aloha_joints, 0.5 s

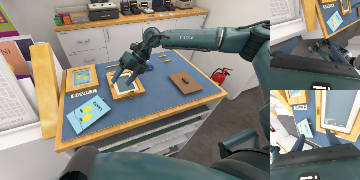R joints 95 48 -101 97 -58 56 28, 481 -104 99, -1 62 -79, 18 -77 -61, 70. L joints 11 71 18 104 108 -101 -11, 385 389 184, 21 -55 -81, -57 -74 36, 110. Torso joints 411. Base. Head -20 46. Camera 105 -28 440, 65 -24 -72, -34 -94 0
[0.191, 1.237, 0.321, 1.818, 1.885, -1.761, -0.187, 1.00, 1.655, 0.831, -1.755, 1.699, -1.019, 0.977, 0.483, 0.63, 0.411, 0.000, 0.000, 0.000, -0.349, 0.801]

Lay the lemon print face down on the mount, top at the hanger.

[0.190, 1.237, 0.322, 1.819, 1.885, -1.761, -0.186, 1.00, 1.321, 0.762, -1.536, 1.481, -0.525, 1.206, 0.010, 0.63, 0.411, 0.000, 0.000, 0.000, -0.348, 0.802]
